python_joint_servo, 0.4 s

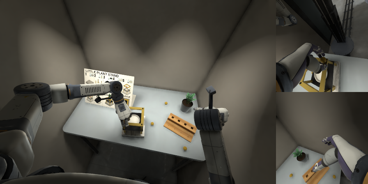R joints 6 13 -17 130 -32 -102 103, 499 -270 1161, 64 6 -76, 9 -100 0, 96, tips 15 -12 123, 21 106 124, 4 106 125, -13 107 122, -28 104 102. L joints 65 41 -93 86 110 -75 -103, 431 169 1009, 0 1 -100, 77 64 0, 30, tips 15 -25 124, 24 -69 125, 7 -70 125, -10 -39 64, -22 -39 57. Torso joints 938. Base. Camera 127 15 1647, 65 13 -75, 19 -98 0
right.servo_j([0.101, 0.220, -0.294, 2.263, -0.561, -1.780, 1.789])
right.gripper.move(0.096)
right.move_thumb(0.015, -0.012, 0.123)
right.move_index(0.021, 0.106, 0.124)
right.move_middle(0.004, 0.106, 0.125)
right.move_ring(-0.013, 0.107, 0.122)
right.move_little(-0.028, 0.104, 0.102)
left.servo_j([1.126, 0.722, -1.621, 1.509, 1.913, -1.308, -1.804])
left.gripper.move(0.030)
left.move_thumb(0.015, -0.025, 0.124)
left.move_index(0.024, -0.069, 0.125)
left.move_middle(0.007, -0.070, 0.125)
left.move_ring(-0.010, -0.039, 0.064)
left.move_little(-0.022, -0.039, 0.057)
torso.move(0.938)
base.move(0.000, 0.000, 0.000)

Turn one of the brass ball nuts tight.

right.servo_j([0.100, 0.221, -0.294, 2.261, -0.562, -1.778, 1.791])
left.servo_j([1.050, 0.954, -1.616, 1.772, 1.763, -0.765, -1.070])
left.move_ring(-0.010, -0.040, 0.065)
left.move_little(-0.021, -0.040, 0.060)
